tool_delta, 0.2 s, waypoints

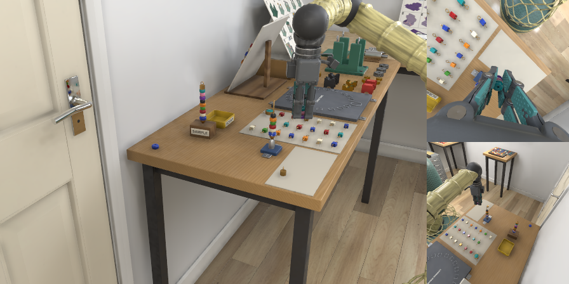R 233 423 1072, 0 100 1, -7 1 -100, 13. Base. Camera 569, 0 43 90, 100 1 0

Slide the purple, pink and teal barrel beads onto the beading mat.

R521512545499501500496 B500500500
